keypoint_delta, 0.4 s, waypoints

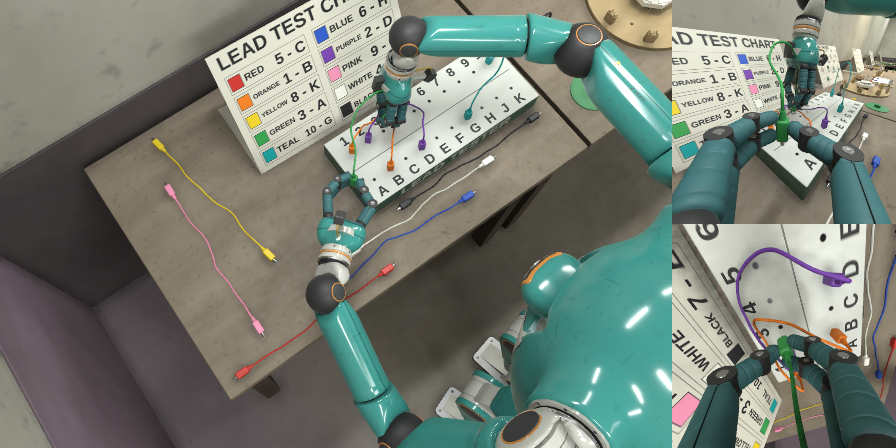R 95 1238 652, -13 98 -16, 33 -11 -94, 2, tips 0 -12 145, 12 11 147, -12 4 145. L 28 1187 481, 22 16 96, 97 0 -22, 9, tips 0 12 144, 12 -14 146, -12 -14 147. Base. Camera 1351, 0 95 32, 100 0 0

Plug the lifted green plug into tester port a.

R500520500501500497498501505t500510496i500489496m500496498 L498520498481501506498500500t500491496i500508497m500505498
